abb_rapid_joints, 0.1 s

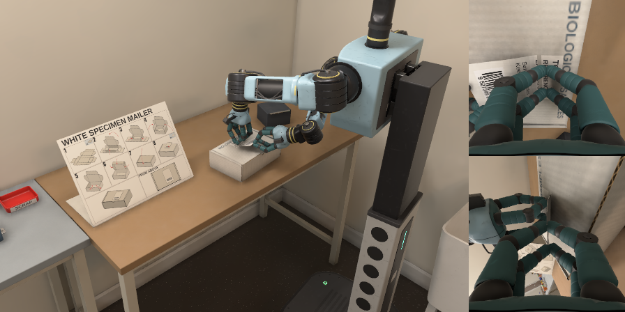R joints 58 13 -118 104 -19 -86 -63, 428 43 114, 89 21 -40, -41 2 -91, 0, tips 19 -5 131, 19 6 131, -19 8 131, -19 -1 128. L joints 81 11 -110 67 90 -66 -125, 516 45 89, 1 0 -100, 100 -4 1, 0, tips 19 5 130, 19 -7 130, -19 -6 130, -19 6 130. Torso joints 846. Base. Camera -428 1284 991, 52 -67 -53, -78 -62 1
T_ROB_R: MoveAbsJ [57.9,13.0,-118.0,104.4,-18.8,-86.0,-62.6], vmax, fine, tool0;
T_ROB_R: g_MoveTo 0.0;
T_ROB_R: Set_thumb [18.6,-4.9,130.7];
T_ROB_R: Set_index [18.6,5.8,130.7];
T_ROB_R: Set_middle [-18.6,8.4,131.3];
T_ROB_R: Set_ring [-18.6,-1.1,127.8];
T_ROB_L: MoveAbsJ [80.8,11.2,-110.0,66.9,89.5,-66.2,-124.9], vmax, fine, tool0;
T_ROB_L: g_MoveTo 0.0;
T_ROB_L: Set_thumb [18.6,4.9,129.7];
T_ROB_L: Set_index [18.6,-6.9,130.0];
T_ROB_L: Set_middle [-18.6,-6.3,129.8];
T_ROB_L: Set_ring [-18.6,5.6,129.6];
Set_torso [846.4];
Set_base [0.0,0.0,0.0];

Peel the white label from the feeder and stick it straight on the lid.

T_ROB_R: MoveAbsJ [58.1,13.2,-117.8,104.9,-18.6,-86.1,-62.9], vmax, fine, tool0;
T_ROB_R: Set_thumb [18.6,-0.9,128.7];
T_ROB_R: Set_index [18.6,-0.2,127.7];
T_ROB_R: Set_middle [-18.6,2.4,128.3];
T_ROB_R: Set_ring [-18.6,3.0,125.8];
T_ROB_L: MoveAbsJ [79.8,10.8,-110.2,65.6,89.5,-65.6,-125.5], vmax, fine, tool0;
T_ROB_L: Set_thumb [18.6,-19.1,113.7];
T_ROB_L: Set_index [18.6,28.1,103.0];
T_ROB_L: Set_middle [-18.6,29.7,101.8];
T_ROB_L: Set_ring [-18.6,-29.4,101.6];
Set_torso [845.5];
